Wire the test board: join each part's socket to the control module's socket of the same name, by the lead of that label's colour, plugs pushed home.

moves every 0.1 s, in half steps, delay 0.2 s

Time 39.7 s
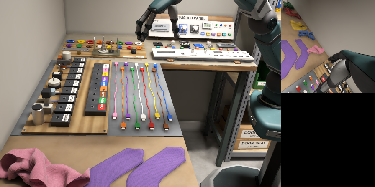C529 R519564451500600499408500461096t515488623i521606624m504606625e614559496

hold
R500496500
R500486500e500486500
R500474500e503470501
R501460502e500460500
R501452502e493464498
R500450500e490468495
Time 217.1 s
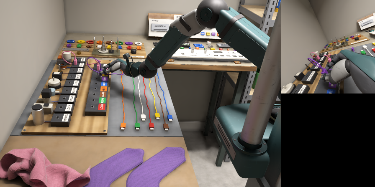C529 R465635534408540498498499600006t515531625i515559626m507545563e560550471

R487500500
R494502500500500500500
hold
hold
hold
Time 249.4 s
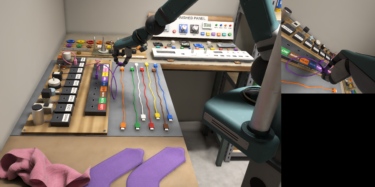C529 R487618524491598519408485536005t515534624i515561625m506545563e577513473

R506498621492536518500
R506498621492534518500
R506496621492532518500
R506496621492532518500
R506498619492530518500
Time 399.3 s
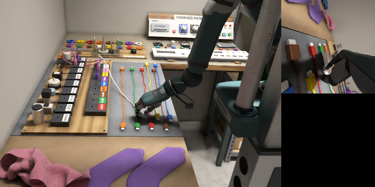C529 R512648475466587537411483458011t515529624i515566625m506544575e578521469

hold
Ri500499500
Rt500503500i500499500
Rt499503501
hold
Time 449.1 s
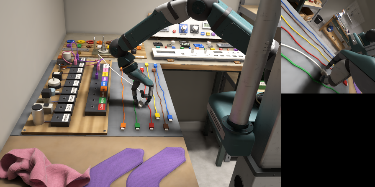C529 R511648493494598479599503487015t516525625i515567625m507544574e552544474

R493458498
R492440496
R494456496
R497486499500500500500
hold
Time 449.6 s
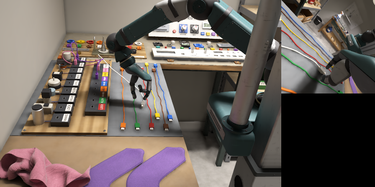C529 R509640493496598479599502488014t515526625i515567625m507544574e553543473

hold
hold
hold
R500510504490498484500t500503500i500498500
R501520508480496469500t501507499i501494499m500500499
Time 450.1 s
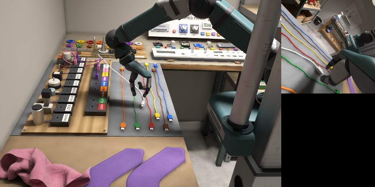C529 R508638493496598479599502488014t515526625i515567625m507544574e553542473

R500530511474494463500t500502500i500498500m499500500
R503530509475496467500t500505499i500495499m499500499
R506526504484498480500t500501500i499500500m500500501
R503522501t500505499i501496499m500500499
R500514500499500498500t500501500i500500501m500500501
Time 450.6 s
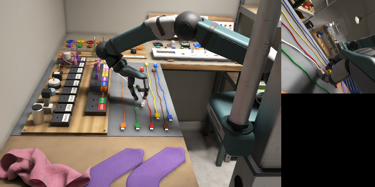C529 R510644494521590462596475493006t515532624i515562625m506544573e545563478

R500510500t500504499i501496499m500500499
Rt499497501i499501501m500500501
hold
R503500501i499502501
R506500500
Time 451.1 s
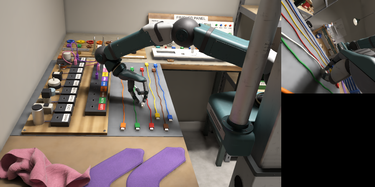C529 R510646494523589462596473494005t515532624i515562626m506543574e543568479

R510500498499500498500i500501500
R510502498
R511502500500500500500
R509502501
R506500500500500500500i500500499
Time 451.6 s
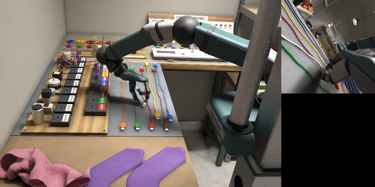C529 R512647494523589461596472493007t515531625i515563626m506544574e544566479

R502500499
hold
hold
Ri500500501
R500498500
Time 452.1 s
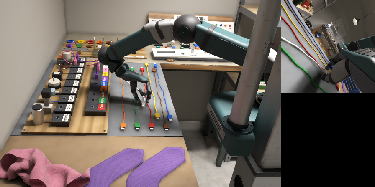C529 R513647494523589461596472493007t515531625i515563625m506544574e544566479

R500494500
R498492501
R491494499
R482498498
R485502499
R496506500500500500500
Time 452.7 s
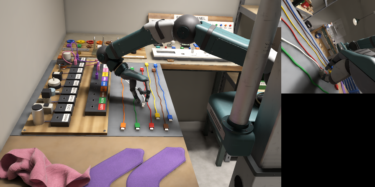C529 R511646494523589461596472494007t515531625i516563626m506544574e544566479

R500508500
R500508500
hold
hold
R504502500i500499499
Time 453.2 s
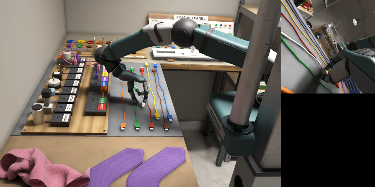C529 R510647493523589461596472494008t515531625i515563626m506544574e543569479

R506502500
R506502500
R506502500
R508502499
R508502499
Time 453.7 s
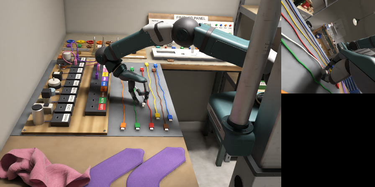C529 R511647493523589461596472494007t515531625i515562625m506544574e544568479

hold
hold
Ri499500501
hold
hold
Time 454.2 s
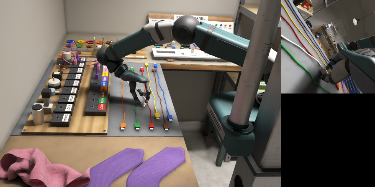C529 R512647493523589461596472494008t515531625i515563625m506544574e544566479

Ri500498500
hold
R503502501i500498499
R504502500i500498499
R506502500i500498499
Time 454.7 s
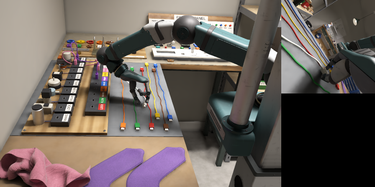C529 R512647493523589461596472494008t515531625i515564626m506544574e544566479

R508502499
R508504499500502500500
R506504500
R506504500
R506504500
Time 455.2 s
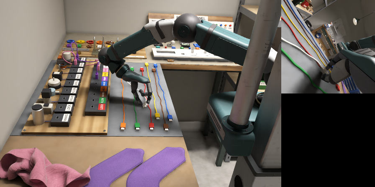C529 R514647493523589461596472493007t515531625i515563625m506544574e545565479

hold
R504502499
R504502499
Rt501500500
hold
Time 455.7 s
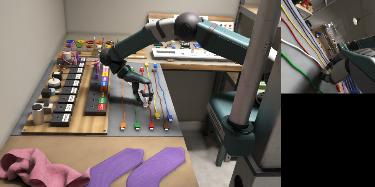C529 R515648493523589461596472493007t514531625i515563625m506544574e545564479

Ri500499500
Rt501500499
R502502499501500502500
R502502499503500508500t502500500
R502500499504500511500
R504500499505500513500
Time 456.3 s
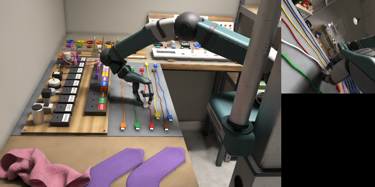C529 R515648493522590461596474493008t514531624i515563625m506544574e546562479

R504500499505500513500
R504500499505500513500t501501500
R504500499504500511500
hold
hold
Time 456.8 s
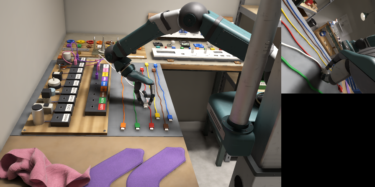C529 R515648493512593465598485492008t516531624i515562625m506544574e548554478

Rt500501500
hold
Rt499501500
Rt500504499i501496499
Rt500509497i501491497m500500498
